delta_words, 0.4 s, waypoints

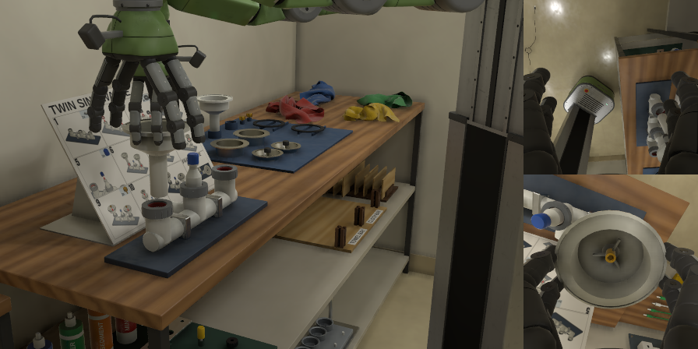R -184 249 1043, 0 100 0, -10 0 -100, 105, tips 18 -62 147, 18 60 147, -18 59 147, -18 -60 147. L -151 183 768, 0 100 0, -83 0 56, 126, tips 18 74 147, 18 -74 147, -18 -74 147, -18 74 147. Base. Camera 492, 0 31 95, 100 0 0

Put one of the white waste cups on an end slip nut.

R left 6 down 11 near 4 close 15t500513501i500474501m500477502r500529502 L right 0 B500500500
